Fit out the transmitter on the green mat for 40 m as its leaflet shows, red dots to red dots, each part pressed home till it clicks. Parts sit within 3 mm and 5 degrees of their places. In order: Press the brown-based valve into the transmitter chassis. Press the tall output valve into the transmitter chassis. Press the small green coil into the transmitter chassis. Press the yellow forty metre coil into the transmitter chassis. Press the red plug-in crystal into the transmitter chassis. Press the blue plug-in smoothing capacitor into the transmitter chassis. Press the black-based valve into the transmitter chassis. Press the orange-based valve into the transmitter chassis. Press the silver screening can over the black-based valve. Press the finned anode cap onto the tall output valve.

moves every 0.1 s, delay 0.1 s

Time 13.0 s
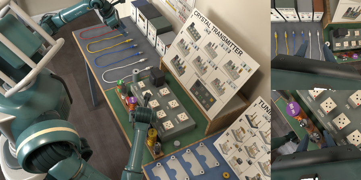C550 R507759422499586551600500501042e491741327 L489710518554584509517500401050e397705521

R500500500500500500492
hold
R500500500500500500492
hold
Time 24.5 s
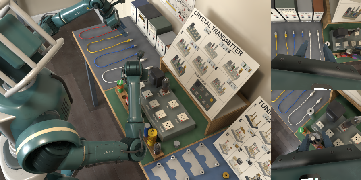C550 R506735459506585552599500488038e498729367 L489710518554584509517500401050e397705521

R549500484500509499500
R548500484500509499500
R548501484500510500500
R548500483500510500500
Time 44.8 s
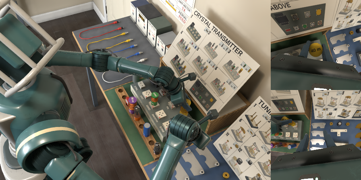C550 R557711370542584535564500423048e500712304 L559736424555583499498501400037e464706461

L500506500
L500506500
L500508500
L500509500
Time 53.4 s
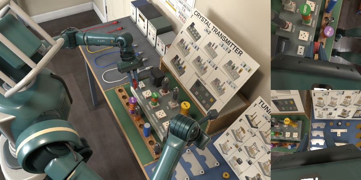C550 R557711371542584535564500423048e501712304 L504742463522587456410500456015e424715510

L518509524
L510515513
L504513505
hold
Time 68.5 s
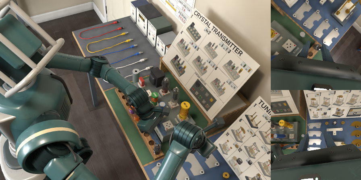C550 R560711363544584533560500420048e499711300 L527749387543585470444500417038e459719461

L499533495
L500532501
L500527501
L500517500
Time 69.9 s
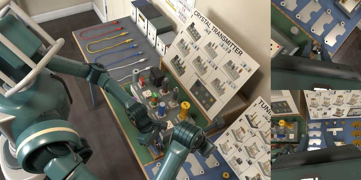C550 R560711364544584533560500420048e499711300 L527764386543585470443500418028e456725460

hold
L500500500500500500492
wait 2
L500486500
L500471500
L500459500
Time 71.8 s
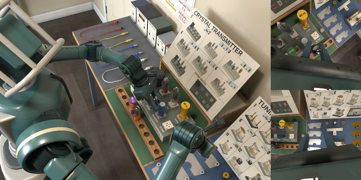C550 R560711364544584533560500420048e499711300 L523728425549585480463500407028e451713487

L494500557501490500500
L494500556500491501500
L494503555500491501500
L495512545500493500500
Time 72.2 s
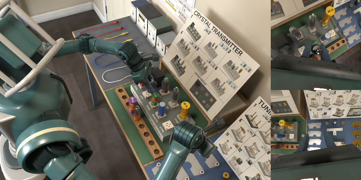C550 R560711364544584533560500420048e499711300 L521729449551585487476500403028e440713500

L497521533501494500500
L498527518
L499528507e489516500
L499527501e491516498
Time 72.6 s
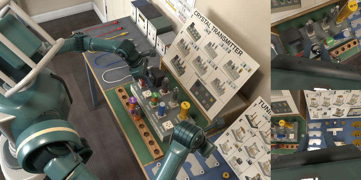C550 R560711364544584533560500420048e499711300 L519739458552585490481500402028e433718503

L500524500
L500514500
L500505500
hold
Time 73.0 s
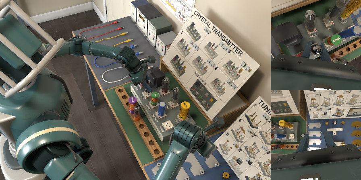C550 R560711364544584533560500420048e499711300 L520745458552585491481501402028e431721502

hold
L500502500499500500500
L500503499
L499504500
L499505500500500499500
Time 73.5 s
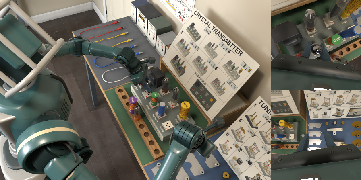C550 R560711364544584533560500420048e499711300 L519746458552585490481500402028e431722502

L499506500
L500506500
L500507500
L500509500
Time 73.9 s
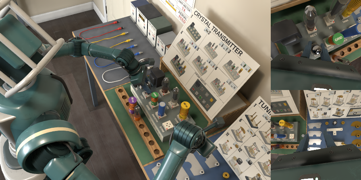C550 R560711364544584533560500420048e499711300 L519749458553584490481500402028e430723502

L500508500
hold
hold
L500510499
L500515499
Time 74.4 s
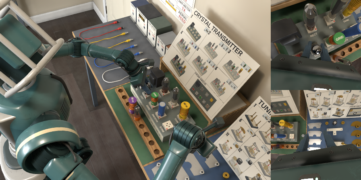C550 R560711363544584533560500420048e499711300 L519749458553584490481500402028e429723502

L500519500
L499522500499500502500
L499519500
hold
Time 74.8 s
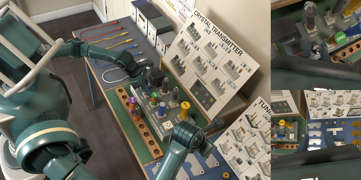C550 R560711363544584533560500420048e499711300 L519751458555583490481500402028e428724502

hold
L500509500
L500500500
L500498499
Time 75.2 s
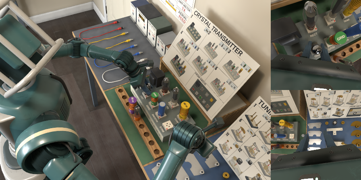C550 R560711363544584533560500420048e499711300 L519751458553584490481500402028e429724502

hold
hold
hold
L500498499500500500510
L500498499500500500508
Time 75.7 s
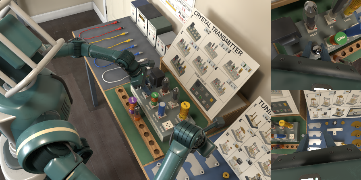C550 R560711364544584533560500420048e499711300 L519751458552585490481500402028e429724502

L499499500
hold
hold
hold
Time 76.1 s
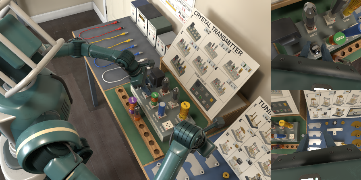C550 R560711364544584533560500420048e499711300 L519750458552585490481500402036e429723502

L500486500
L500470500
L500460497500503500500
L497462493500506500503
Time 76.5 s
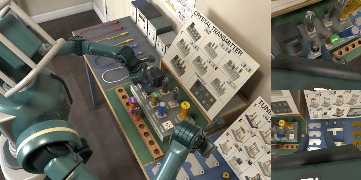C550 R560711364544584533560500420048e499711300 L519740457552585489480500402036e432719503

L494475486500511500500
L491490480500516500500
L490501477500519500500
L490505477500519500500
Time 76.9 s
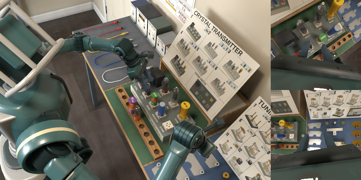C550 R560711364544584533560500420048e499711300 L516734450549585479460500408039e434716503

L489507477500519500500
L489507477500519500500
L489507477500519500500
L489507477500519501500
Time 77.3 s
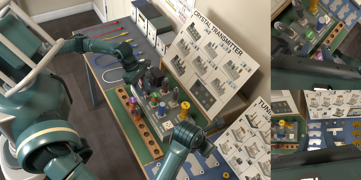C550 R560711364544584533560500420048e499711300 L511736440541585467436501423039e434718502

L488507478500519501500
L488508478500519500500
L489512480500517500500
L491518483500515500500
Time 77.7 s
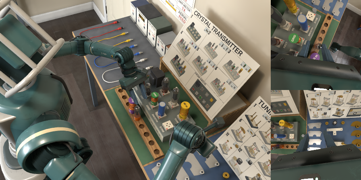C550 R560711364544584533560500420048e499711300 L506740431531585457418501442039e436720500

L494526489500509500500
L498531496500503500500
L499532500
L500527501
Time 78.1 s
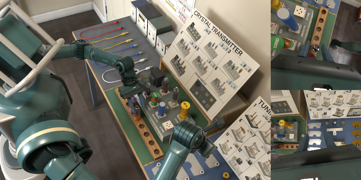C550 R560711364544584533560500420048e499711300 L505752428527585455414501449039e433724498

L500517500
hold
L500500500500500500500
hold
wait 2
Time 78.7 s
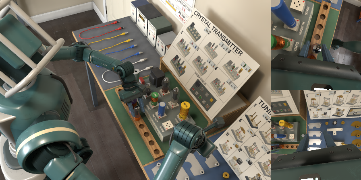C550 R560711364544584533560500420048e499711300 L505757428527585455414500449039e432726498

hold
L501499501
hold
L500499500
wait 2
L499500500
L499500499500500500492
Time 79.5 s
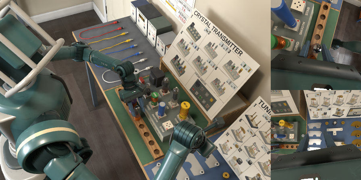C550 R560711364544584533560500420048e499711300 L505756428527585455414500449039e432726498

hold
L499500499500500500492
L499500500500500500492
L500501500500500500492
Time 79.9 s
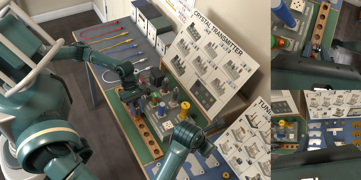C550 R560711364544584533560500420048e499711300 L505756428527585455414501449027e432726498

hold
L500501500500500500492
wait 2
L500487501
L501472501
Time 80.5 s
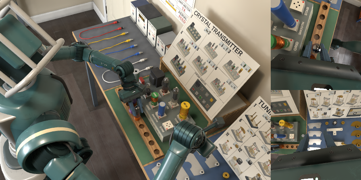C550 R560711364544584533560500420048e499711300 L504756428527585455414500449026e432726498

L501458500
L500454499
L501452500
L502455499500499500500
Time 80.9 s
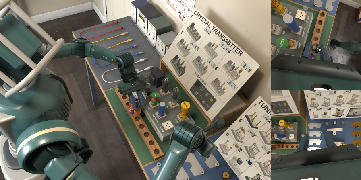C550 R560711364544584533560500420048e499711300 L505739428527585455414501449026e438717499

L510458495500496500500
L519464491500492500500
L530477486500487500500
L537491483500483500500
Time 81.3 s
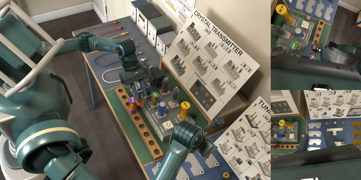C550 R560711364544584533560500420048e499711300 L510722426530585457418500443026e447709495

L541498481500481500500
L542500481500481500500
L541501482500481499500
L539504483500482499500
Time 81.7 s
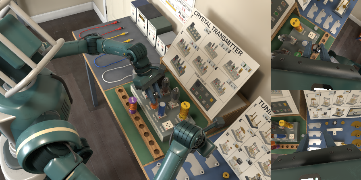C550 R560711364544584532560500420048e499711300 L527721418539586466436499423026e457704482

L533513486500485499500
L525522489500489499500
L514527494500493499500
L505528498e498516494
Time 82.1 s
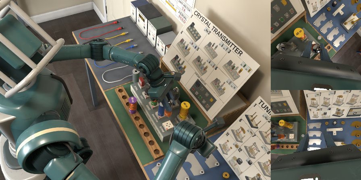C550 R560711364544584533560500420048e499711300 L539727412546585475452500412026e461705473

L500527500
L500524500
L500515500
hold
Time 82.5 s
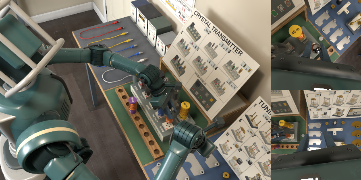C550 R560711364544584533560500420048e499711300 L540738412546585475454500411026e459710473

hold
hold
L500501501
L499503501
L499505500
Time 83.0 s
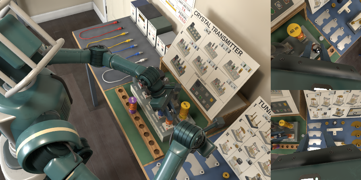C550 R560711364544584533560500420048e499711300 L540738412546585475454500411026e459711473

L499505500
L500505500
L500506500
L500508500
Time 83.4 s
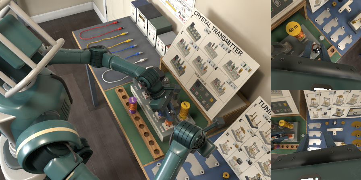C550 R560711364544584533560500420048e499711300 L540740412546585475454500411026e459712473

L499509500
L500508501
hold
hold
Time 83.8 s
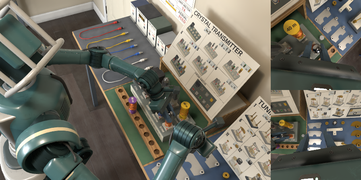C550 R560711364544584533560500420048e499711300 L540742412547585475453500411026e458713473

L500509501
L500514501
L500518501
L500521501
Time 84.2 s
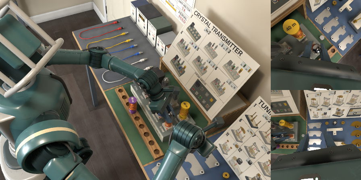C550 R560711364544584533560500420048e499711300 L540743412548584475453500412026e458713473

L500518501
hold
hold
L500508501
L500499501
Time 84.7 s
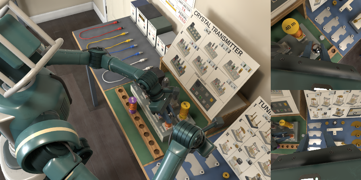C550 R560711363544584533560500420048e499711300 L540744412547584475453500412026e458713473

L500497501
hold
hold
hold
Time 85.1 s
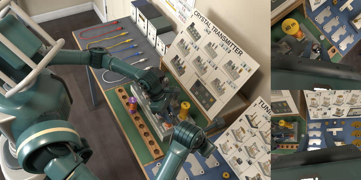C550 R560711363544584533560500420048e499711300 L540744412546585475453499411026e458713473

L499497501500500500510
hold
hold
L500500500501500501500
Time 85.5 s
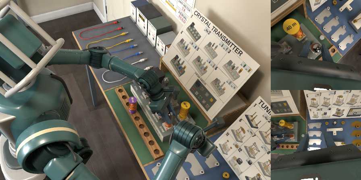C550 R560711364544584533560500420048e499711300 L540743412547585475454499411036e458713474

hold
hold
hold
hold
L501485500
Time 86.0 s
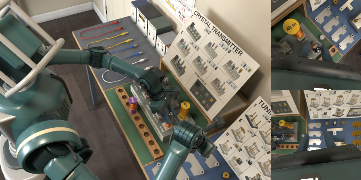C550 R560711364544584533560500420048e499711300 L540743412546585476453500411036e459712473

L501469500
L500458501
L498458504500499500516
L493467518500496500500
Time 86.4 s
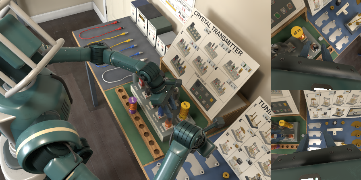C550 R560711364544584533560500420048e499711300 L539727413546585476454500411038e461705474

L487481534500493500500
L482497546500491500500e481509533
L480507550500490500500
L479512551500490501500
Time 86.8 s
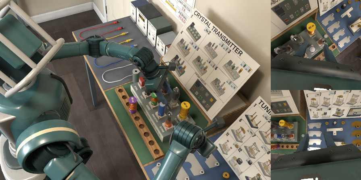C550 R560711364544584533560500420048e499711300 L532724430549585482465500406052e454706486

L479512552500490501500
L479512551500490501500
L479513551500490501500
L479512551500490500500
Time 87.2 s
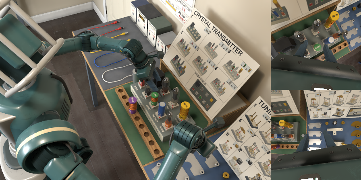C550 R560711364544584533560500420048e499711300 L523729452551586489479500402052e441710500

L479512551500490500500
L479513551500490501500
L479512551500489501500
L479512551500489501500
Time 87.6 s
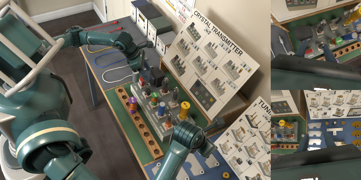C550 R560711364544584533560500420048e499711300 L515734473551586496494499400052e425712511

L479513550501490500500
L481520546501491500500
L484526538500493500500
L490530524500495501500
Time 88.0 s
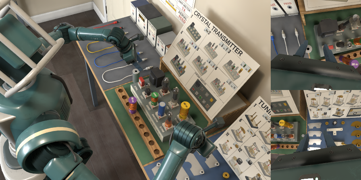C550 R560711364544584533560500420048e499711300 L507742492551586503507500400052e410713516

L496530510
L499519502
L500507500
hold
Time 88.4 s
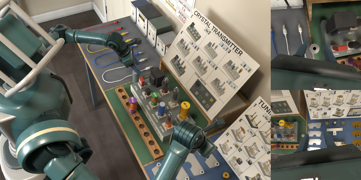C550 R560711364544584533560500420048e499711300 L505750495551586505509500400052e407715516

hold
L499508500
L498517499499500499500
L498524499
L499525500
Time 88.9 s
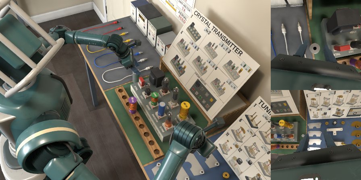C550 R560711364544584533560500420048e499711300 L505755495551586504509499400052e406718515

L500525500
L500522500
L500512500
L500504499
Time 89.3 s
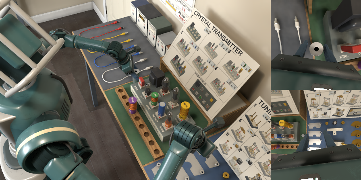C550 R560711364544584533560500420048e499711300 L505765495551586504509499400052e405721514

hold
hold
L500500500500500500460
L500500500500500500460
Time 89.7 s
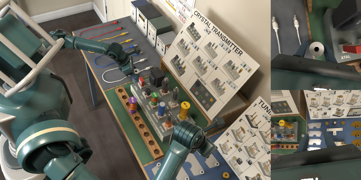C550 R560711364544584533560500420048e499711300 L505765495551586504509499400052e405721514

L500500500500500500460
L500500500500500500460
hold
hold
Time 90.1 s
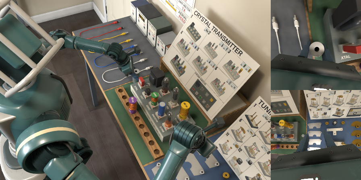C550 R560711364544584533560500420048e499711300 L505765495551586504509499400036e405721514

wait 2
L500486500
L500471500
L500458501
L501455500
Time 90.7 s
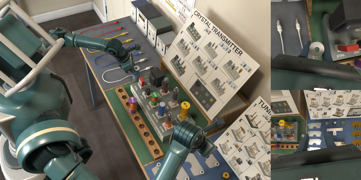C550 R560711364544584533560500420048e499711300 L505755495552585504509499400036e406717516

L502455497500501500500
L504458492500502500500
L507465481500504500500
L512471470500506501500
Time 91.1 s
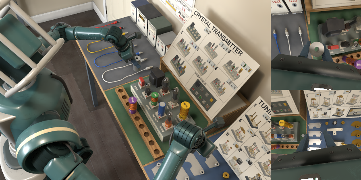C550 R560711364544584533560500420048e499711300 L506737491552585502506499400036e411712516

L515476462500508501500
L516480459500508500500
L516482458500508499500
R500500500 L517482457500509500500
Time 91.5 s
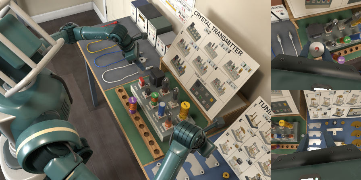C550 R560711364544584533560500420048e499711300 L513728474552586497495499400036e425710511

L516485458500509500500
L515490461500508500500
L509504474500505500500
L505514487
